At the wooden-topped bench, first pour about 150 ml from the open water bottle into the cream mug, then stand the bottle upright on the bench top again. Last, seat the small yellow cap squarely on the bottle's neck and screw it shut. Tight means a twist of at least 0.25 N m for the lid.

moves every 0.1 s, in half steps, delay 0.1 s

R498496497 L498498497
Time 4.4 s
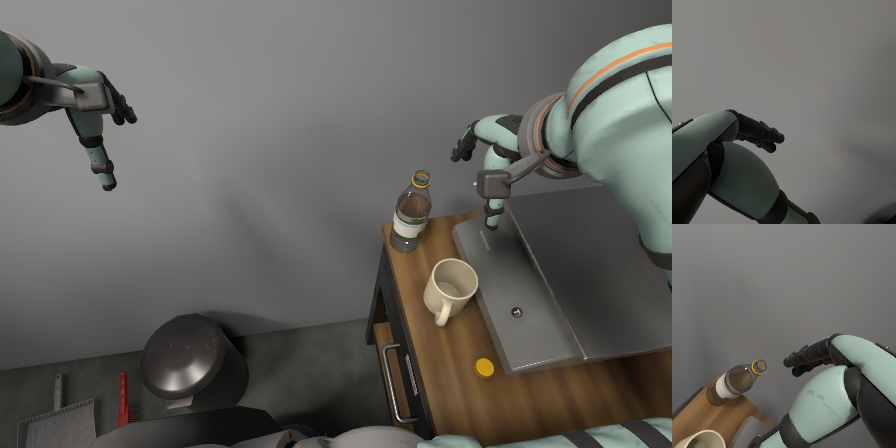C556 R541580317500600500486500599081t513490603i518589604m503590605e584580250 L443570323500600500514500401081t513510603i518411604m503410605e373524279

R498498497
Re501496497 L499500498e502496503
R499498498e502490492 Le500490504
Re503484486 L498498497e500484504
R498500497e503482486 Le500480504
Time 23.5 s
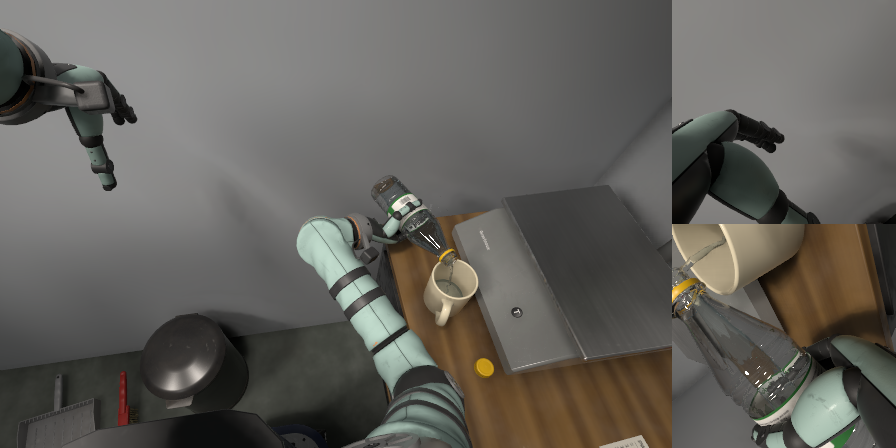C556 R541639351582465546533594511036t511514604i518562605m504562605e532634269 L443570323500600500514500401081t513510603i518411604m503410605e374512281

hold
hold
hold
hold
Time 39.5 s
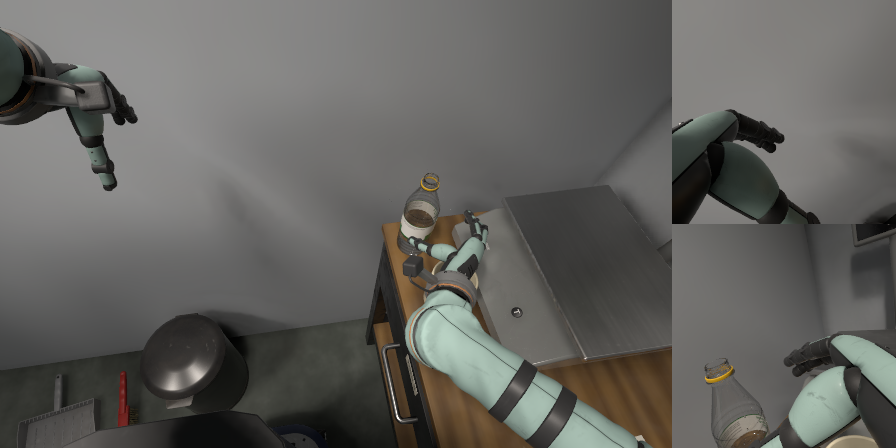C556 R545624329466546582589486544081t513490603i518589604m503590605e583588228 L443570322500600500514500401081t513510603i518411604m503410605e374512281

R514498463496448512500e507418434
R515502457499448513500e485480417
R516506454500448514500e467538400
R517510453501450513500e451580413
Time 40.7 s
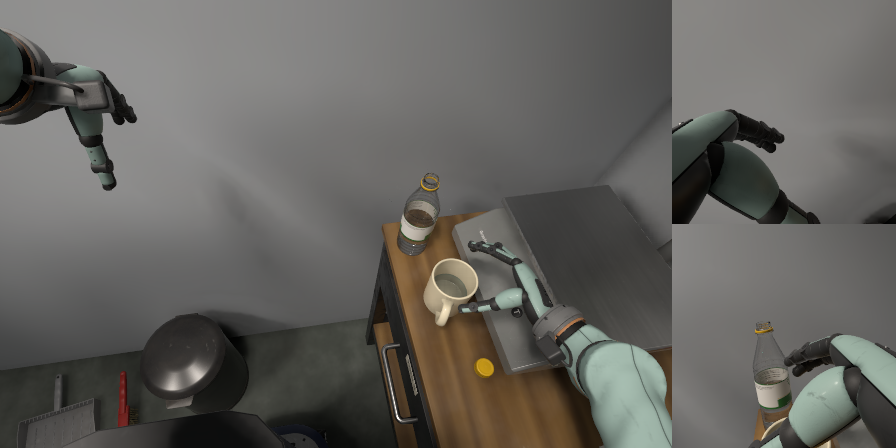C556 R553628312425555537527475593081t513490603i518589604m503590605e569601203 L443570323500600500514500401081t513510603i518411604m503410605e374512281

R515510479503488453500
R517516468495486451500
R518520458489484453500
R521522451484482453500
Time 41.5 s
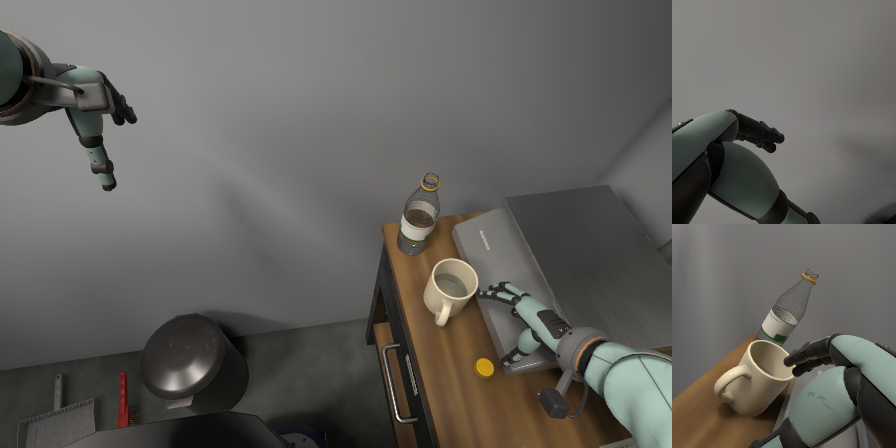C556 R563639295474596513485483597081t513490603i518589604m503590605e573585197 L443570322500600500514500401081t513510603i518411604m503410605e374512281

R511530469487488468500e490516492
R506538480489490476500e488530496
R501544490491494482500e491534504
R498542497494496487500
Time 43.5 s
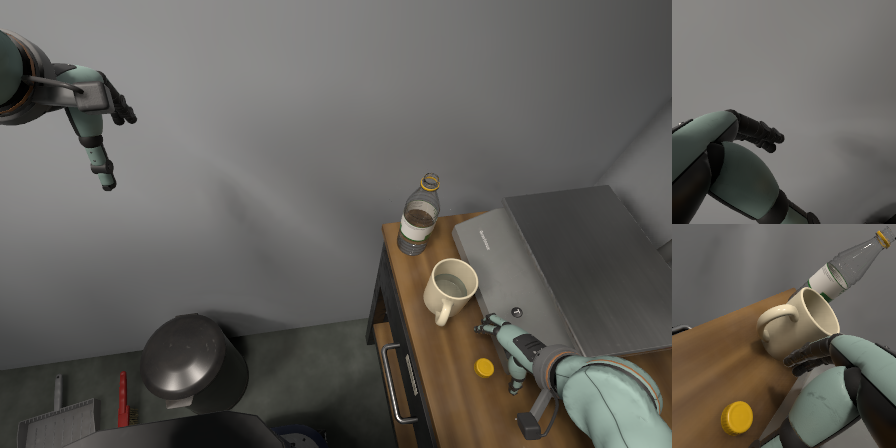C556 R566653288500600500472500596081t513490603i518589604m503590605e570593196 L443570322500600500514500401081t513510603i518411604m503410605e374513281

hold
hold
hold
hold
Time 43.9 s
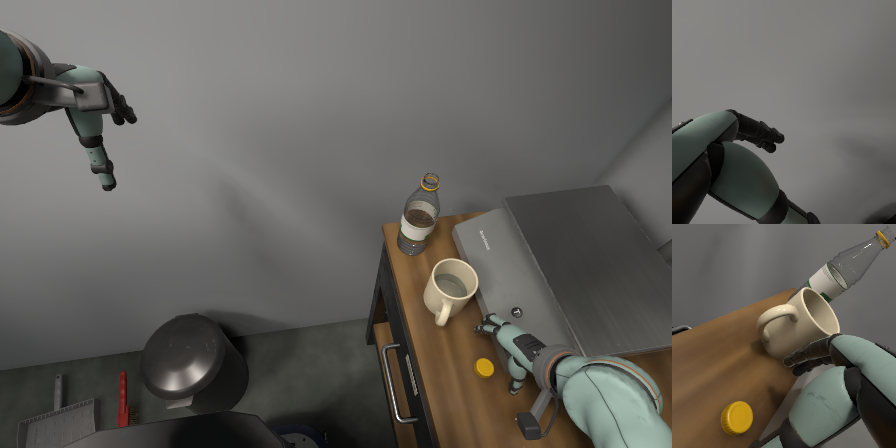C556 R566653288500600500472500596081t513490603i518589604m503590605e570593196 L443570322500600500514500401081t513510603i518411604m503410605e374513281

hold
hold
hold
hold
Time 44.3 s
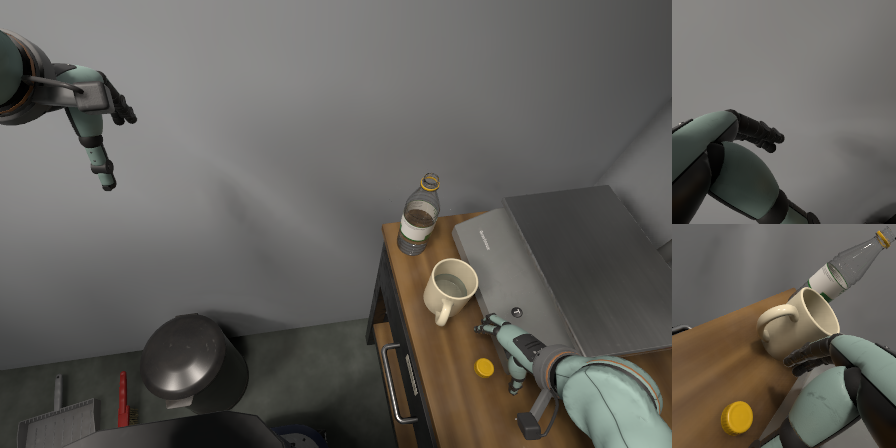C556 R566653288500600500472500596081t513490603i518589604m503590605e570593196 L443570322500600500514500401081t513510603i518411604m503410605e374513281

hold
hold
hold
R499508498t500504501i499497501m500499500
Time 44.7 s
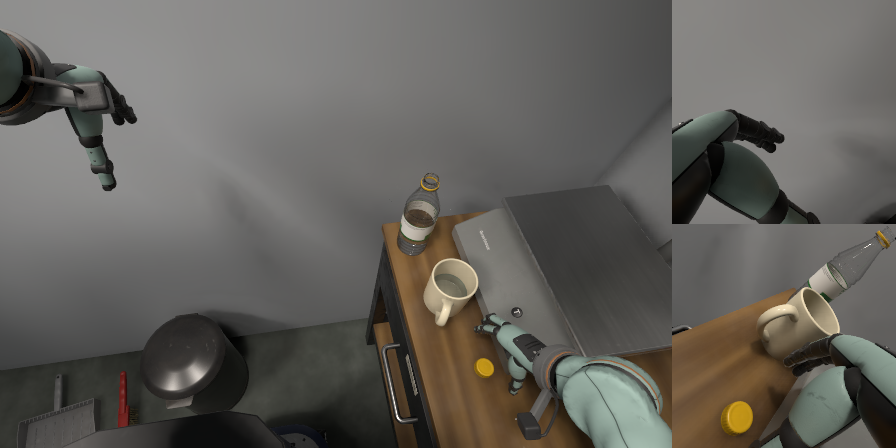C556 R566653288500600500472500596081t513490603i518589604m503590605e570593196 L443570322500600500514500401081t513510603i518411604m503410605e374513281

R498518497t500512501i499488501m500493500
R498528497t500517501i500483501m500488500
R499532498m500488500
R499532498501500502500t500506500i500495500m500488500
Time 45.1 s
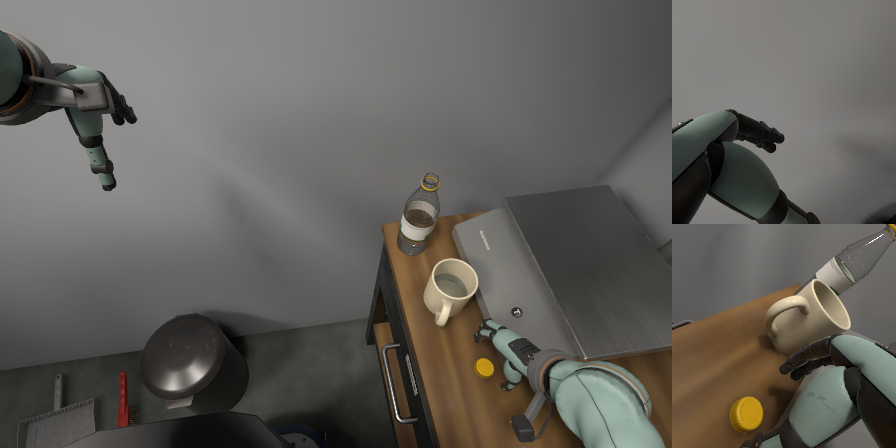C556 R566660288500600500472500596059t513504604i518574605m503579605e568597197 L443570322500600500514500401081t513510603i518411604m503410605e374513281

R498530497t500505500i500496500m500499500
R499524498t500513500i500491500m500497500
R499518498t500501500i500499500m500497500
R499512498t500497500
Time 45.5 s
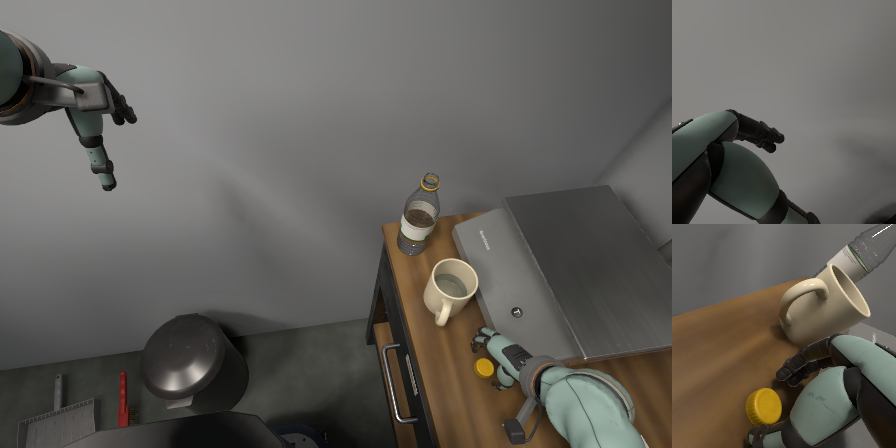C556 R566666288500600500472500596046t513512604i518568605m503575605e567600197 L443570322500600500514500401081t513510603i518411604m503410605e374513281

R499506498
R499502498
hold
hold
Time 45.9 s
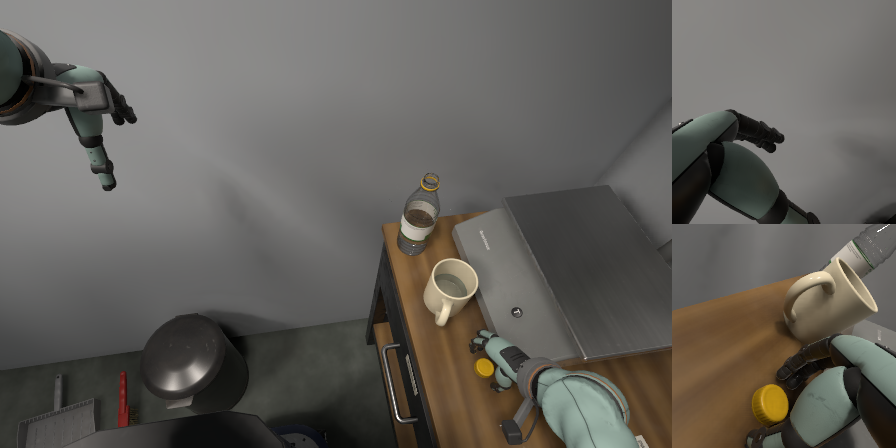C556 R566667288500600500472500596051t513507604i518571605m503572605e566601198 L443570322500600500514500401081t513510603i518411604m503410605e374513281

hold
Rt500505500i500494500m500495500
hold
Rt500505500m500495500
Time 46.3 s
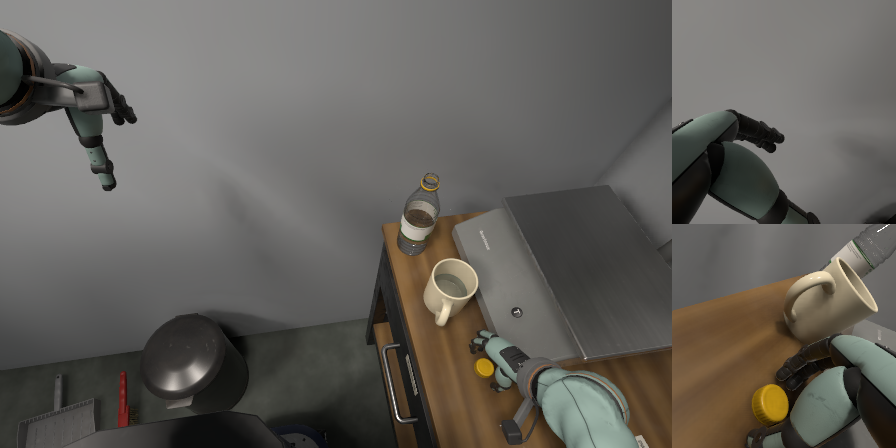C556 R566667288500600500472500596047t513509604i518568605m503569605e566601198 L443570322500600500514500401081t513510603i518411604m503410605e374513281

Rt500504500i500495500m500495500
Rt500504500i500495500m500495500
Rt500504500m500495500
Rt500504500i500496500m500495500
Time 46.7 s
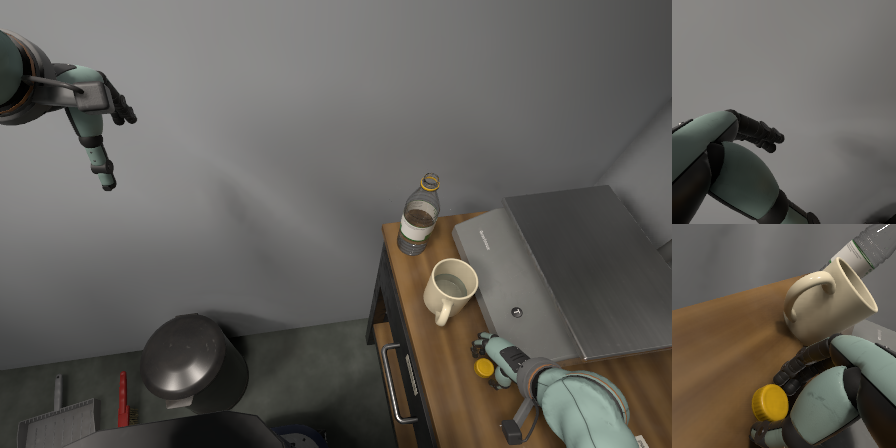C556 R566667288500600500472500596036t513514604i518562605m503563605e566601198 L443570322500600500514500401081t513510603i518411604m503410605e374513281

Rt500504500i500496500m500495500
Rt500504500i500496500m500495500
Rt500504500i500496500m500495500
Rt500499500i500501500m500495500
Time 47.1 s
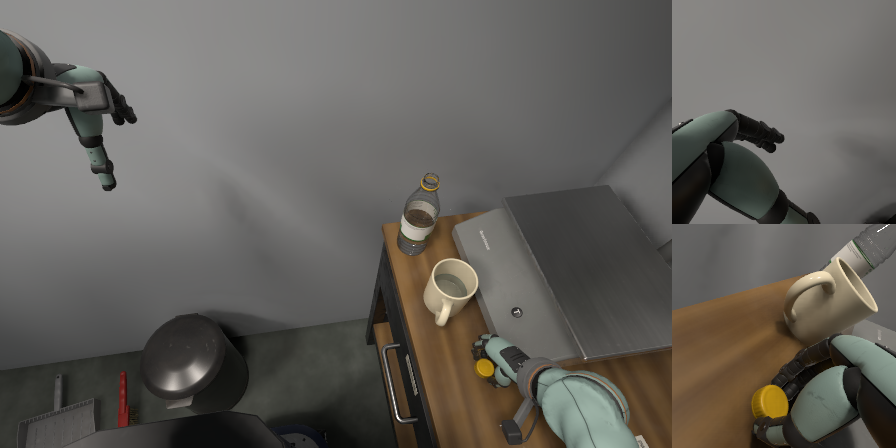C556 R566667288500600500472500596028t513518605i518558605m503557605e566601198 L443570322500600500514500401081t513510603i518411604m503410605e374513281

Rt500505499i500497499m500498499
Rt501517496i499490498m500496498
Rt502524493i499487496m500494497
Rt502522494e482524495
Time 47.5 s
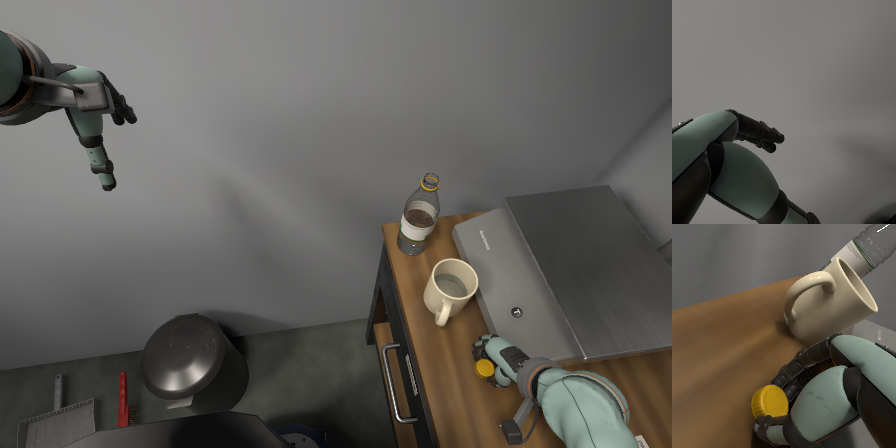C556 R566667288500600500472500596024t513520604i517557605m503556605e566601198 L443570322500600500514500401081t513510603i518411604m503410605e374513281

Ri500486496m501493498e457556492
Rt501521494e438574497
Re432576505
Re430574514
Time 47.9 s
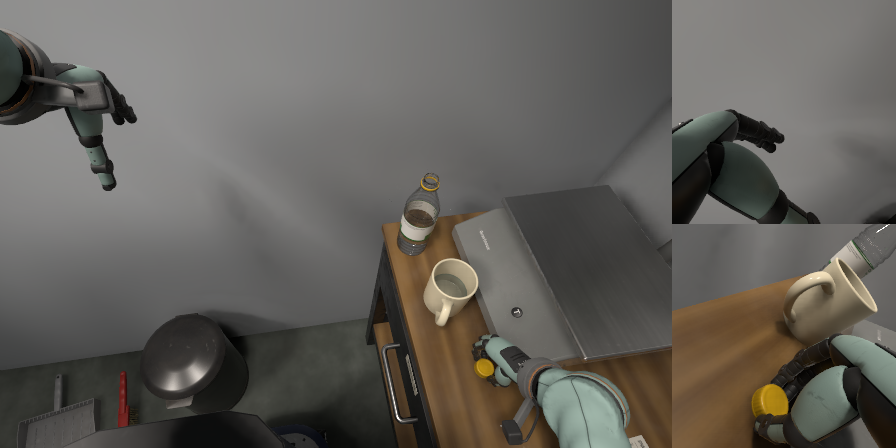C556 R566667288499600500472499596024t513520604i518557605m504556605e558611197 L443570322500600500514500401081t513510603i518411604m503410605e374513281

R499494498e437564521
R497472499499496498500t503524492i499485495m500491496e475526513
R497448502499488498500t503527491i499483494m500490496e519488504
R495428508500482500500
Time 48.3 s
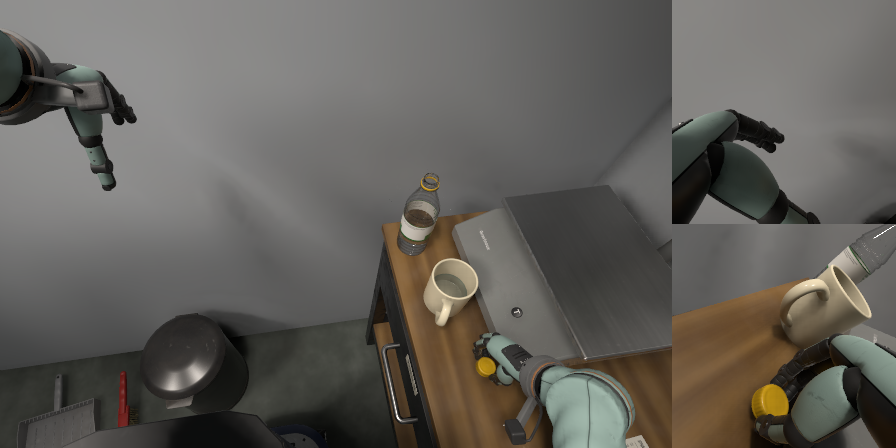C556 R566664288500600500470500595024t512520604i519557605m504556605e547623200 L443570323500600500514500401081t513510603i518411604m503410605e374512281

R492412517500476500500
R484402534500470500500t504529489i498481493
R479396549500466500500e583446556
R476396556501464502500
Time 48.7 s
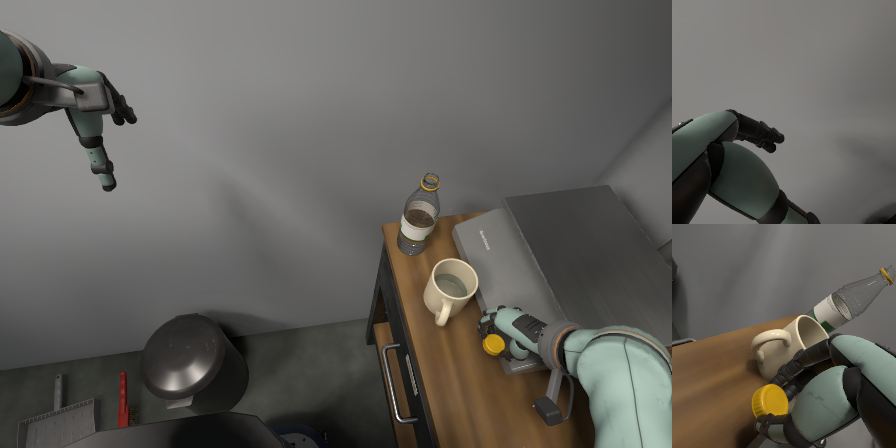C556 R564644294500600500451500587023t512520604i518557605m503556605e561613203 L443570322500600500514500401081t513510603i518411604m503410605e374512281

R475396557501464502500
R476396558500462500500
R476400558500462500500
R472410563501464502500e535442599
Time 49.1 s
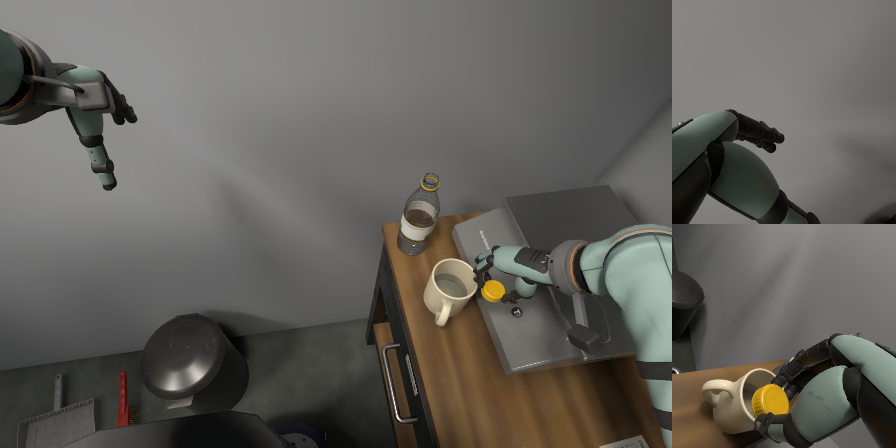C556 R559622307501600499429501570023t513520604i518557605m503555605e578598220 L443570323500600500514500401081t513510603i518411604m503410605e374513281

R469424570501462502500e520456609
R465444579501462502500e510456615
R464460588503462501500e499454617
R463476590502464499500e486466616
